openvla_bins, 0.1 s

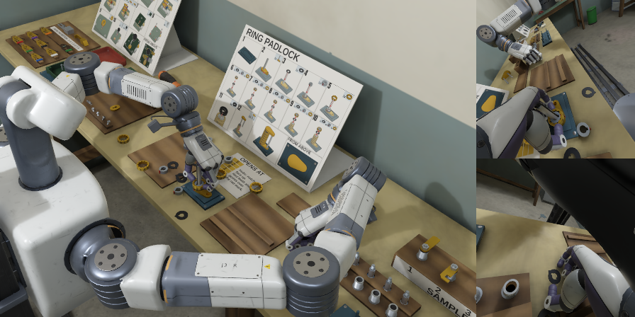R 166 222 1226, 0 86 52, -100 5 -8, 23, tips 17 21 107, 17 73 108, 6 44 74, -10 40 66, -21 39 59. L -98 71 1370, -12 83 54, -76 -43 49, 17, tips 17 -24 107, 17 -68 108, 6 -45 62, -11 -42 56, -22 -42 51. Base. Camera 952, 1 -77 -64

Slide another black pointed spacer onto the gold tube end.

128 128 128 128 128 128 62 128 128 128 128 128 128 128 128 128 128 128 128 128 128 128 128 128 128 128 128 128 6 128 128 128 128 128 128 128 128 128 128 128 128 128 128 128 128 128 128
